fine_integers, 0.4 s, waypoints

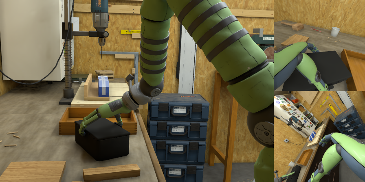R 646 -32 216, -15 96 -24, 99 15 -4, 118, tips 15 -28 141, 23 110 144, 6 110 144. L 507 612 75, 57 25 -79, 45 -89 4, 118, tips 15 33 138, 23 -113 141, 6 -114 141. Camera -519 593 413, 98 -10 -19, -9 -100 3
64648,-3162,21576,-12743,-14347,-9565,11810,1507,-2774,14082,2316,11015,14384,617,11043,14376,50669,61234,7528,-27872,-6760,-9760,11810,1521,3285,13842,2291,-11258,14146,637,-11372,14073

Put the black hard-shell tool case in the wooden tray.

64676,-3191,21553,-12736,-14348,-9582,11810,1507,-2774,14083,2316,11015,14384,617,11042,14376,50801,61084,7392,-27900,-6734,-9754,11122,1521,385,14642,2199,-8931,14623,648,-9956,14410
